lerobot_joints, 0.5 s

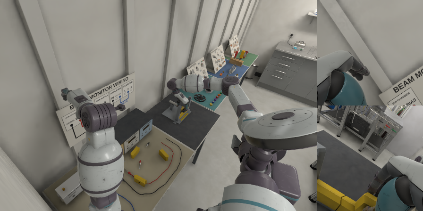R joints 100 71 -107 78 104 -108 -163, 508 -647 127, 0 0 -100, -98 18 0, 19, tips 21 38 153, 29 77 154, 6 77 154. L joints 76 25 -17 107 38 -91 17, 766 163 610, 51 -16 -85, -81 25 -53, 119, tips 21 14 152, 30 -130 154, 6 -130 154. Torso joints 555. Base. Camera 269 527 1113, 28 -72 -64, -90 -43 9
{"right_j1.pos": 100.1, "right_j2.pos": 71.4, "right_j3.pos": -107.4, "right_j4.pos": 78.0, "right_j5.pos": 104.0, "right_j6.pos": -108.4, "right_j7.pos": -163.1, "right_grip.pos": 16, "right_thumb_x.pos": 21.2, "right_thumb_y.pos": 38.0, "right_thumb_z.pos": 152.6, "right_index_x.pos": 29.1, "right_index_y.pos": 76.7, "right_index_z.pos": 154.3, "right_middle_x.pos": 5.9, "right_middle_y.pos": 77.2, "right_middle_z.pos": 154.2, "left_j1.pos": 76.5, "left_j2.pos": 24.6, "left_j3.pos": -16.7, "left_j4.pos": 107.2, "left_j5.pos": 38.0, "left_j6.pos": -91.0, "left_j7.pos": 17.0, "left_grip.pos": 100, "left_thumb_x.pos": 21.4, "left_thumb_y.pos": 13.5, "left_thumb_z.pos": 151.9, "left_index_x.pos": 29.9, "left_index_y.pos": -129.6, "left_index_z.pos": 153.6, "left_middle_x.pos": 5.8, "left_middle_y.pos": -130.1, "left_middle_z.pos": 154.5, "t1.pos": 554.6, "forward.pos": 0.0, "left.pos": 0.0, "turn_left.pos": 0.0}

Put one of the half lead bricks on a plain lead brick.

{"right_j1.pos": 99.4, "right_j2.pos": 70.8, "right_j3.pos": -107.2, "right_j4.pos": 78.4, "right_j5.pos": 104.6, "right_j6.pos": -107.9, "right_j7.pos": -160.9, "right_grip.pos": 3, "right_thumb_x.pos": 25.3, "right_thumb_y.pos": 70.8, "right_thumb_z.pos": 139.5, "right_index_x.pos": 29.0, "right_index_y.pos": 53.2, "right_index_z.pos": 145.2, "right_middle_x.pos": 6.6, "right_middle_y.pos": 64.9, "right_middle_z.pos": 149.1, "left_j1.pos": 76.4, "left_j2.pos": 24.6, "left_j3.pos": -16.6, "left_j4.pos": 107.2, "left_j5.pos": 38.0, "left_j6.pos": -90.9, "left_j7.pos": 17.0, "left_grip.pos": 100, "left_thumb_x.pos": 21.3, "left_thumb_y.pos": 13.5, "left_thumb_z.pos": 151.9, "left_index_x.pos": 30.0, "left_index_y.pos": -129.6, "left_index_z.pos": 153.6, "left_middle_x.pos": 5.8, "left_middle_y.pos": -130.1, "left_middle_z.pos": 154.5, "t1.pos": 554.7, "forward.pos": 0.0, "left.pos": -0.1, "turn_left.pos": 0.0}
